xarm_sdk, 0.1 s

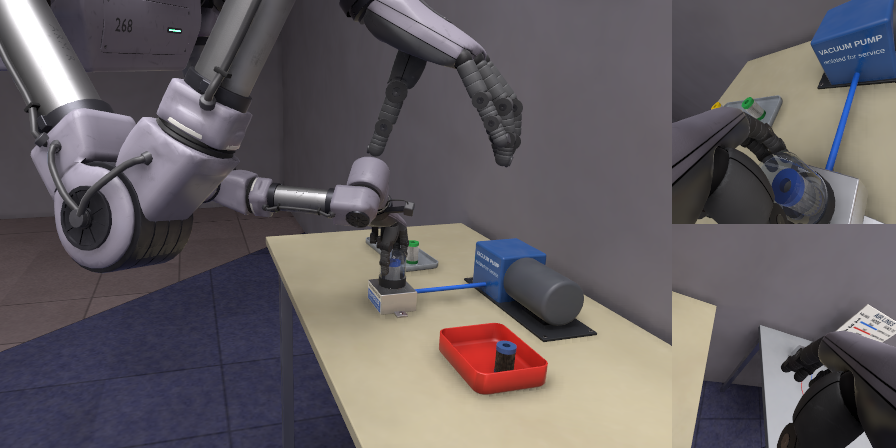R 504 -196 1279, 0 0 -100, 100 0 0, 96, tips 15 -12 123, 26 105 124, 5 106 125, -16 106 122, -40 102 103. L 375 373 946, 1 -1 -100, -19 -98 1, 61, tips 15 -8 124, 24 -85 125, 5 -85 125, -11 -40 66, -27 -38 59. Base. Camera 548 -719 1354, -25 93 -28, 96 27 1
right.set_servo_cartesian([504.5, -196.4, 1279.3, 179.9, -0.2, 90.2])
right.set_gripper_position(850)
right.move_thumb(15.0, -12.0, 123.1)
right.move_index(25.9, 105.4, 124.4)
right.move_middle(5.0, 106.3, 125.3)
right.move_ring(-16.1, 106.2, 121.7)
right.move_little(-39.7, 102.0, 103.2)
left.set_servo_cartesian([374.7, 373.3, 945.8, 179.3, -0.5, -11.0])
left.set_gripper_position(542)
left.move_thumb(15.0, -8.5, 124.4)
left.move_index(23.9, -84.6, 125.2)
left.move_middle(5.0, -84.8, 125.2)
left.move_ring(-11.3, -39.7, 65.9)
left.move_little(-27.1, -37.8, 59.4)
base.move(0.0, 0.0, 0.0)

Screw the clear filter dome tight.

right.set_servo_cartesian([504.7, -196.1, 1279.4, 179.9, -0.2, 90.2])
left.set_servo_cartesian([375.3, 373.9, 946.9, 179.7, 0.0, 16.2])
left.set_gripper_position(489)
left.move_thumb(15.0, -12.5, 124.4)
left.move_index(23.4, -80.7, 125.2)
left.move_middle(5.0, -80.8, 125.2)
left.move_ring(-11.5, -39.6, 66.0)
left.move_little(-27.1, -37.6, 59.1)
base.move(-0.1, 0.0, 0.0)
